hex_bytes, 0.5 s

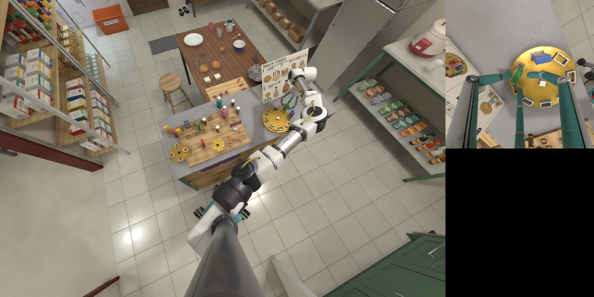R 484 929 725, 0 100 6, -62 5 -78, 39, tips 0 -26 199, 22 13 199, -22 13 199. Base. Head -50 68. Camera 1040, 0 93 37, 100 0 0

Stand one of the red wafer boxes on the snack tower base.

599CB969A7E78178E7C60800800800800800800800800800800800800800800
